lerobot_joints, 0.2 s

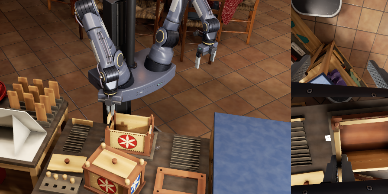R joints 61 2 34 127 -28 45 40, 287 -361 197, 0 0 -100, 75 66 0, 7. L joints -6 1 -1 120 -22 63 16, 332 240 282, 0 0 -100, 0 100 0, 110. Torso joints 478. Base. Camera 1396 -1118 1350, -59 52 -62, 63 77 4
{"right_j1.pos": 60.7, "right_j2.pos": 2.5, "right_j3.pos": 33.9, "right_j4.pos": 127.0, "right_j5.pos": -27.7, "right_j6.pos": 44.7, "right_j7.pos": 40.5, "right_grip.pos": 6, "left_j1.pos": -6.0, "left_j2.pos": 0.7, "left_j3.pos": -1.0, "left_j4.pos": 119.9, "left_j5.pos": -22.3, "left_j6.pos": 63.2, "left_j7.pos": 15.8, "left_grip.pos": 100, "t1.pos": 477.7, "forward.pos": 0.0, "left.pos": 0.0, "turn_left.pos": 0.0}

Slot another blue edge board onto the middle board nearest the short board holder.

{"right_j1.pos": 60.7, "right_j2.pos": 2.9, "right_j3.pos": 33.8, "right_j4.pos": 127.2, "right_j5.pos": -28.2, "right_j6.pos": 44.2, "right_j7.pos": 41.0, "right_grip.pos": 0, "left_j1.pos": -6.0, "left_j2.pos": 0.7, "left_j3.pos": -1.0, "left_j4.pos": 119.9, "left_j5.pos": -22.3, "left_j6.pos": 63.2, "left_j7.pos": 15.8, "left_grip.pos": 100, "t1.pos": 477.7, "forward.pos": 0.0, "left.pos": 0.0, "turn_left.pos": 0.0}
